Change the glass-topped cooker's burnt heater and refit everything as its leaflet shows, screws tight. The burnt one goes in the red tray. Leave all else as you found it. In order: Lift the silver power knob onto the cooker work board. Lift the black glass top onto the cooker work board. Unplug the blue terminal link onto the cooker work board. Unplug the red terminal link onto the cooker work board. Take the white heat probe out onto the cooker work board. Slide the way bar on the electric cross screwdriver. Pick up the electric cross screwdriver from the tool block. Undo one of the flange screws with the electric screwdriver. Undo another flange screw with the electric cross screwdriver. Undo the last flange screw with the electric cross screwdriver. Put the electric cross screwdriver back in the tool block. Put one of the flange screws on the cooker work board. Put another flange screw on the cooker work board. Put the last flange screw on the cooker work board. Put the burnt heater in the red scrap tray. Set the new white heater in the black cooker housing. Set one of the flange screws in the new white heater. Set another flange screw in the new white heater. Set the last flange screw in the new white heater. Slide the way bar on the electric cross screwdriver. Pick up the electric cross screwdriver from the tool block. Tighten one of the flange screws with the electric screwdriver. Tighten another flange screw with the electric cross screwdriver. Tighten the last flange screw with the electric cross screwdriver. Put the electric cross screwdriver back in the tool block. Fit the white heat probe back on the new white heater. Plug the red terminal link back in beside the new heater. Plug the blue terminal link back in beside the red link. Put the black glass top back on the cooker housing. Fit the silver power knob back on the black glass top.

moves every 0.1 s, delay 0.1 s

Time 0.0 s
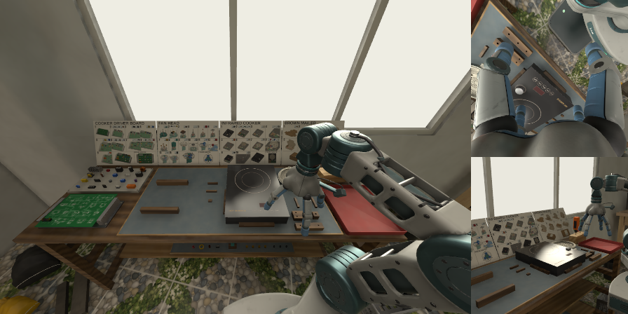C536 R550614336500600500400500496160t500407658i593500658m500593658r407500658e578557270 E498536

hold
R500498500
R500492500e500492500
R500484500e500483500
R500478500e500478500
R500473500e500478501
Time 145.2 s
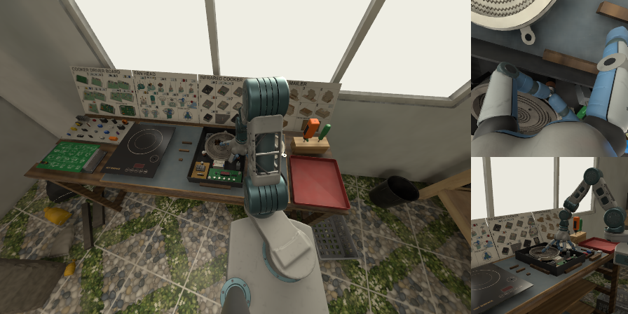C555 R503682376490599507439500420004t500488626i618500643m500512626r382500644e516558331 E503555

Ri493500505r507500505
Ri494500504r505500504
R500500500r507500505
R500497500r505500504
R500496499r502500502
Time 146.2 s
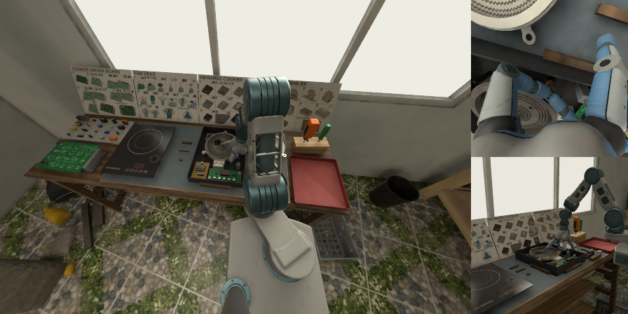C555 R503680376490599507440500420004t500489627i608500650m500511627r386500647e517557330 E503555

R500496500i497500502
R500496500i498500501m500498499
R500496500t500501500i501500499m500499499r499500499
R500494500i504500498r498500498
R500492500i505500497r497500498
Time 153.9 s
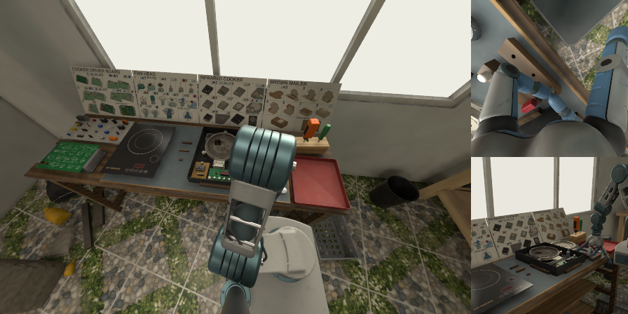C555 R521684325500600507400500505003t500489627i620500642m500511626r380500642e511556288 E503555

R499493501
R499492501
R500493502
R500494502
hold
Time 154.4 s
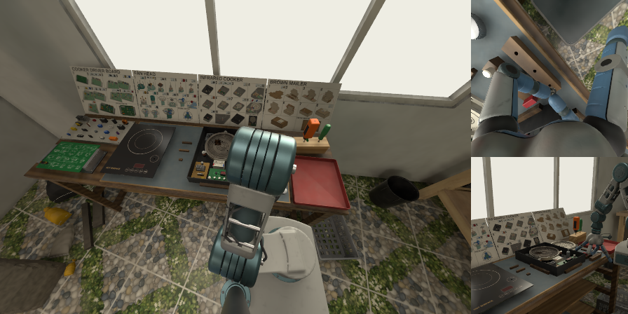C555 R521681326500600507400500506003t500489627i620500642m500511627r380500642e510554285 E503555

hold
hold
R502503498
R502506495
R501506497
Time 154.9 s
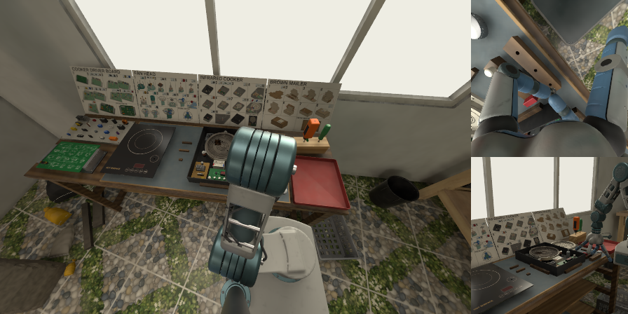C555 R521682325500600507400500506003t500489627i620500642m500511627r380500642e510554285 E503555

R500504500
R500502501
hold
hold
R499501501
R498502501
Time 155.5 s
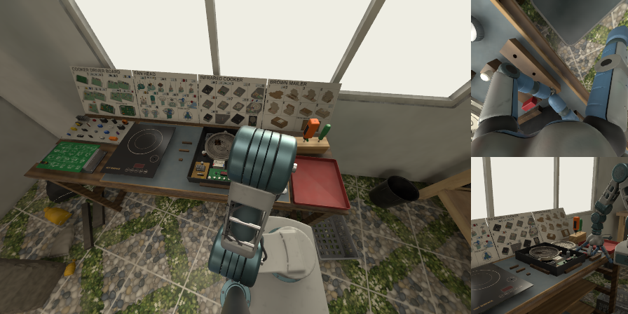C555 R521683325500600507400500506003t500489627i620500642m500511627r380500642e510555286 E503555

R498503501
R499503501
R500503501
R500502500
hold
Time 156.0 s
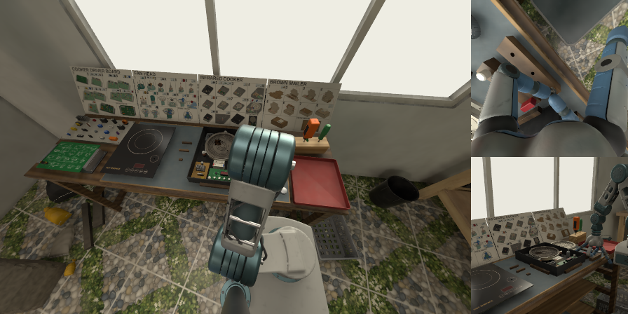C555 R521684325500600507400500506003t500489627i620500642m500511626r380500642e510556288 E503555

R500501499
hold
hold
R501499500
R501498500
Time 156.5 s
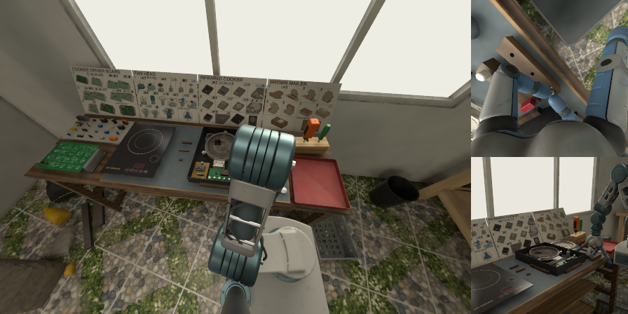C555 R521684325500600507400500505003t500489627i620500642m500511626r380500642e510556288 E503555

R500498500
hold
R501500501
R502500503
R502500504
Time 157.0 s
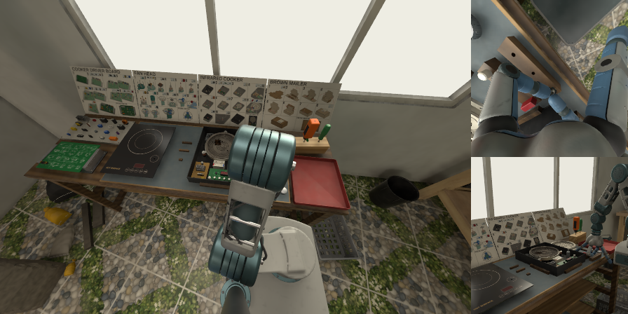C555 R521684326500600507400500505003t500489627i620500642m500511626r380500642e510555287 E503555

R501500503
hold
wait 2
R501500501
hold
R500500501
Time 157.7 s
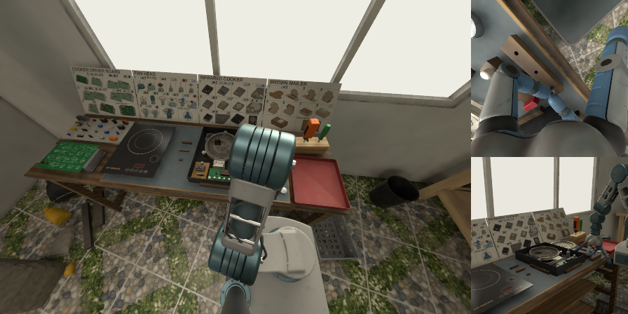C555 R521684327500600507400500505003t500489627i620500642m500511626r380500642e511556288 E503555

hold
R500501500
R501502500
R501503500
R500503500
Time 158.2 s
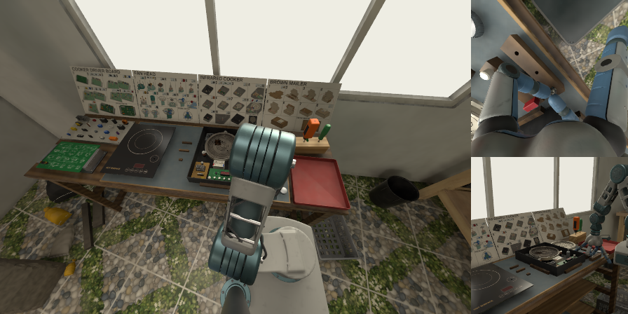C555 R522684327500600507400500505003t500489627i620500642m500511626r380500642e511556289 E503555

hold
R500501500
hold
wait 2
R500501500
R500503500
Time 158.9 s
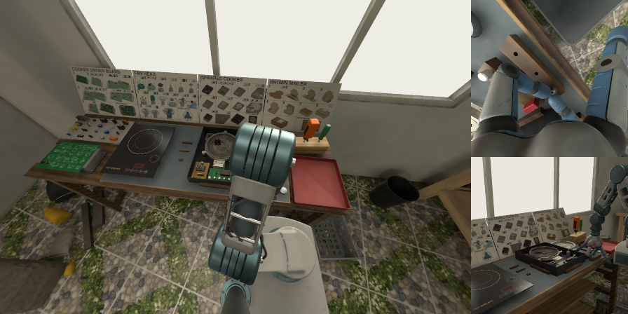C555 R522685327500600507400500506003t500489627i620500642m500511626r380500642e511556290 E503555

hold
Rr499500499
Rt500498500i501500499m500502501
Rt500495500i503500497m500505501r497500497
Rt500493500i504500497m500507501r496500497
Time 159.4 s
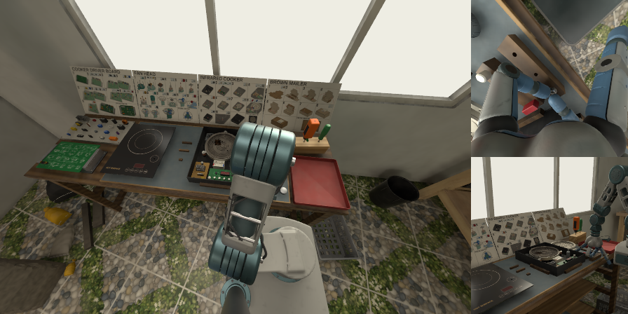C555 R522686327500600507400500506004t500488627i621500641m500512627r379500641e511557290 E503555

Rt500494500
hold
Rm500502500
hold
R500499500
R500494500
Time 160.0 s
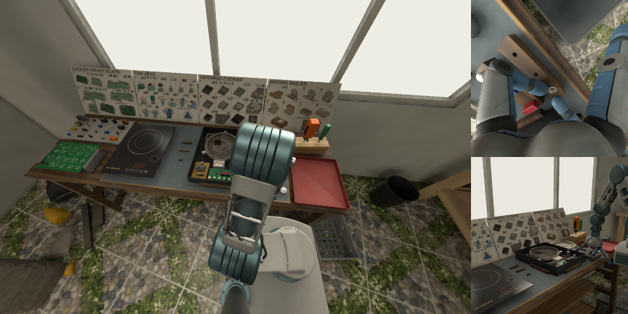C555 R522686327500600507400500506018t500481627i624500638m500519627r376500638e511557290 E503555

R500487501
R500479503
R499473507
R499466513
R499462517
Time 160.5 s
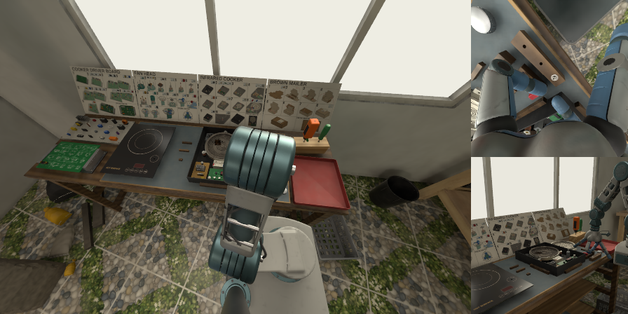C555 R521676329500600507400500506018t500481627i624500638m500519627r376500638e509553284 E503555

R499467516500500500500
R499476512
R499488506
R500496502
hold
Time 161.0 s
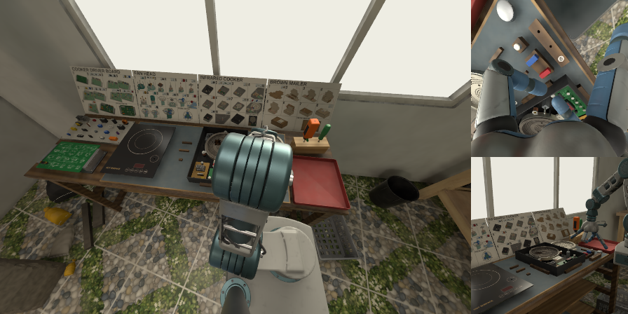C555 R521663335501600508400500506018t500481627i624500638m500519627r376500638e505550278 E503555

hold
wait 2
R499500502
R498500504500501500500
R497499508
R496499511500502500500
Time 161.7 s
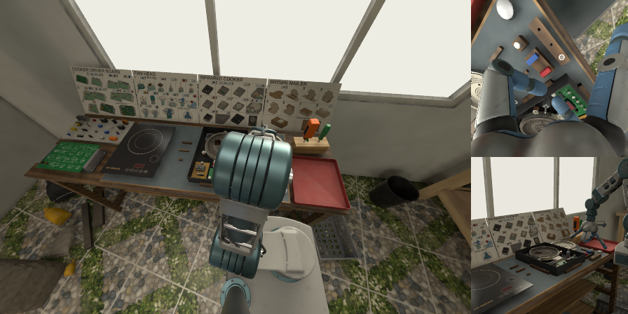C555 R520663336501600508400500506018t500481627i624500638m500519627r376500638e506550279 E503555

R495499514499503500500
R493499517499504500500
R492498520500505500500
R490498522500505499500
R489498525499506499500e497502522
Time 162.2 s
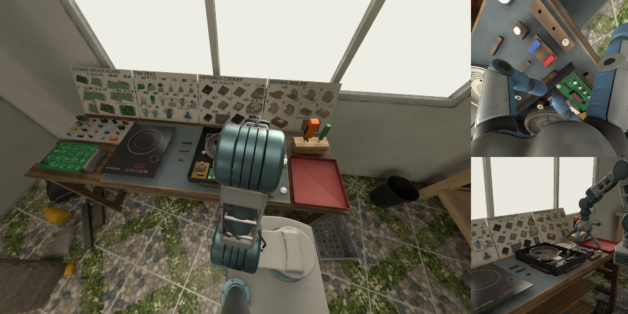C555 R517662345502600506401501513018t500481627i624500638m500519627r376500638e505551285 E503555

R487498528499506500500e498502524
R486498530500507500500e498502525
R485497530500507499500e497504525
R483497532500508499500e497504526
R481497533500509500500e498504528
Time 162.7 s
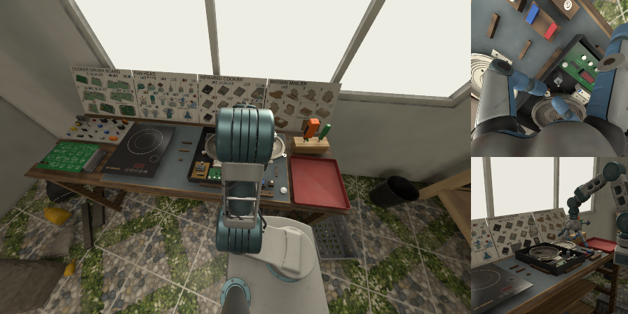C555 R508660362505600504404503527018t500481627i624500638m500519627r376500638e503553300 E503555

R481497533500509500500e498505528
R480497533500509500500e498505528
R478497531501509500500e498505528
R477498530501510499500e497506527
R477498528501511499500e497507526
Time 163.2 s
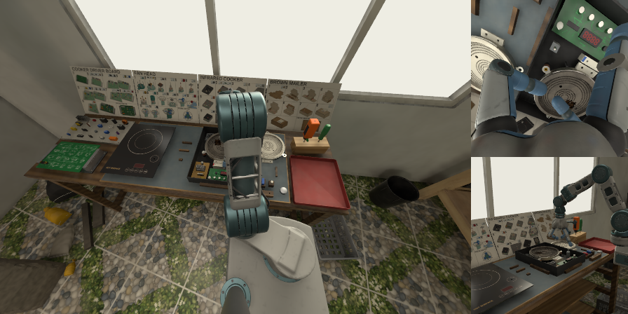C555 R498659377506600504409504542018t500481627i624500638m500519627r376500638e502556312 E503555

R476498526501510500500e497507525
R475497524501510500500e497507524
R475497521501511500500e498507522
R475498518501511500500e498508520
R476499515502510500500e499508517
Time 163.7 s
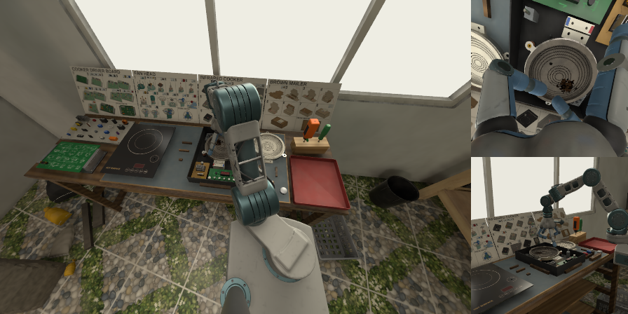C555 R485658390509600503420505560018t500481627i624500638m500519627r376500638e500560326 E503555

R476499511502510500500e499508515
R476498507501511500500e499508513
R477498504501510501500e499508511
R478499501502510501500e500508508
R480499498502509500500e501508506
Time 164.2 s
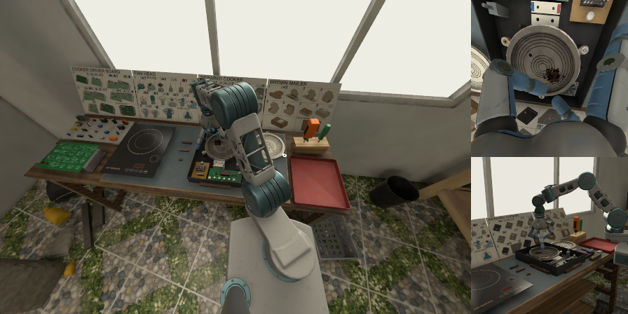C555 R473657394510599504434504575018t500481627i624500638m500519627r376500638e499565334 E503555

R481499496501509500500e501508505
R482499493501509501500e501507503
R483500491501508501500e501507500
R485500490501507501500e501507499
R487499490501507501500e502507499
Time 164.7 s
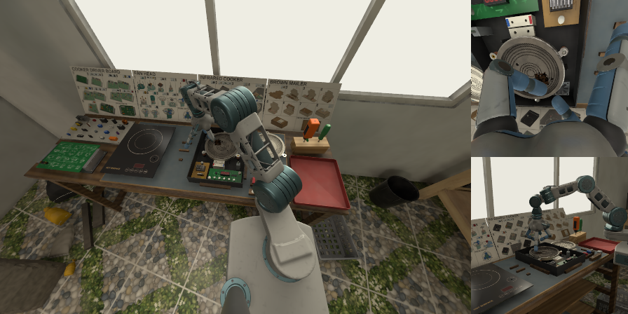C555 R463657391511599504447502585018t500481627i624500638m500519627r376500638e499569336 E503555

R489499489501507500500e502506497
R490500489500506500500e501505497
R491500489500505501500e501505499
R492500490500504501500e502505498
R495500491500504500500e501504497
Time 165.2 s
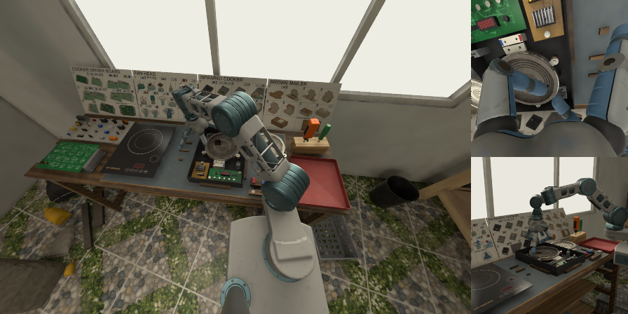C555 R457656385511599505457501590018t500481627i624500638m500519627r376500638e499572334 E503555

R496500493500503500500e501503498
R496500495500502500500e501502498
R498500497e500501499
R499500498e501501499
hold
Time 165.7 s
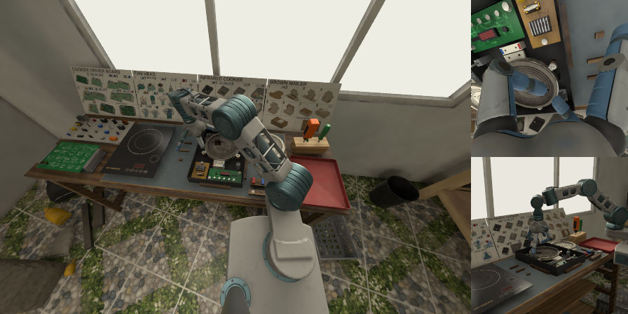C555 R455657382512599504461501592018t500481627i624500638m500519627r376500638e499574333 E503555

hold
hold
R500502500
R500509500
R500518500
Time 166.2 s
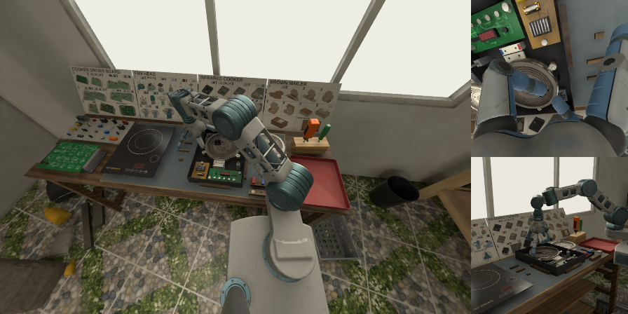C555 R455657382511599504461501592018t500481627i624500638m500519627r376500638e499574333 E503555

R501527500
R500532500501501501500
R500528500
R500520500
R500511500
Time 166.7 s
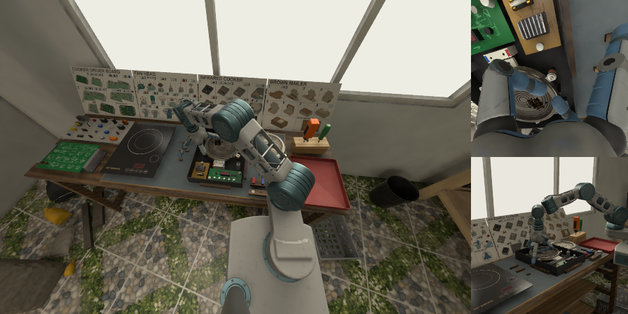C555 R455671382511599505462500592018t500481627i624500638m500519627r376500638e498578335 E503555

hold
hold
hold
R500507501
R500514500
R500516500
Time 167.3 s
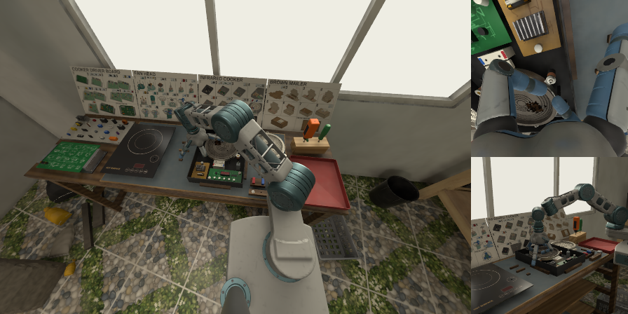C555 R455674383511599505461500592018t500481627i624500638m500519627r376500638e497580336 E503555

R500514500
R500512500
R500509500
R500505499
hold
